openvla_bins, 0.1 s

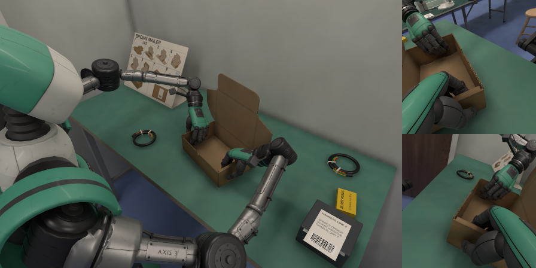R 91 140 820, -32 78 53, -60 -60 53, 3, tips 16 41 122, 20 59 125, 4 59 124, -12 58 120, -28 57 109. L -47 26 975, -31 84 45, -52 -55 65, 4, tips 16 -41 123, 21 -59 124, 5 -60 124, -12 -59 121, -27 -59 109. Base. Camera 668, -5 -77 -63

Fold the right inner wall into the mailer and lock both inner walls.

128 128 129 116 127 129 1 128 128 128 128 128 128 128 128 128 128 128 128 128 128 128 128 128 128 128 128 128 0 128 128 128 128 128 128 128 128 128 128 128 128 128 128 128 128 128 128
